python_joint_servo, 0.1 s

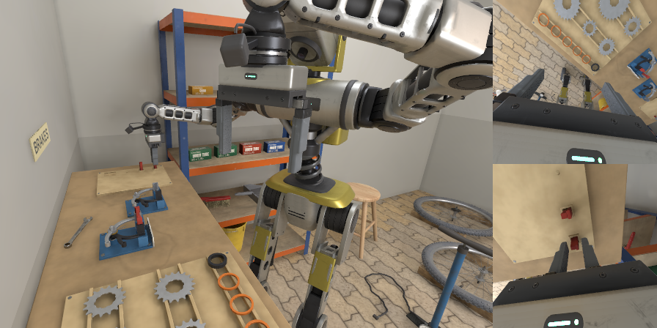R joints -51 48 64 102 66 -99 1, 157 -598 906, 0 0 -100, -46 -89 -1, 26. L joints 114 26 -93 80 -69 101 -124, 476 111 1167, 0 0 -100, 0 -100 0, 110. Torso joints 448. Base. Camera 785 310 1283, -77 -54 -34, -59 81 4
right.servo_j([-0.888, 0.830, 1.116, 1.773, 1.157, -1.732, 0.009])
right.gripper.move(0.026)
left.servo_j([1.998, 0.450, -1.631, 1.401, -1.211, 1.757, -2.167])
left.gripper.move(0.110)
torso.move(0.448)
base.move(0.000, 0.000, 0.000)

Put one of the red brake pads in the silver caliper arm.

right.servo_j([-0.888, 0.831, 1.116, 1.771, 1.157, -1.732, 0.008])
right.gripper.move(0.010)
